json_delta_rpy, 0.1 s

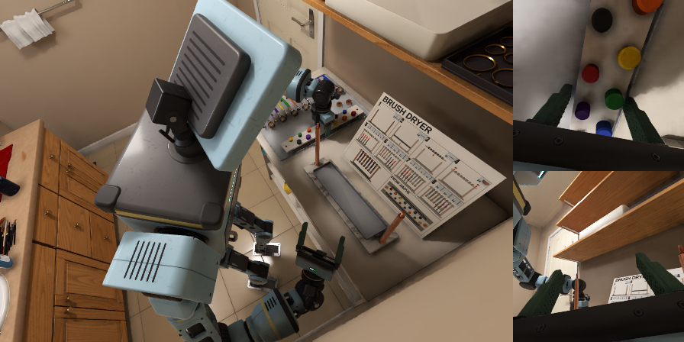R 356 -75 196, 18 71 68, 93 -35 13, 99. L 357 475 29, 0 0 -100, 56 -83 0, 72. Base. Camera 339 -307 906, -24 51 -82, 97 14 -20

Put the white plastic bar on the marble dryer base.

{"left": {"grip": 0.32}}
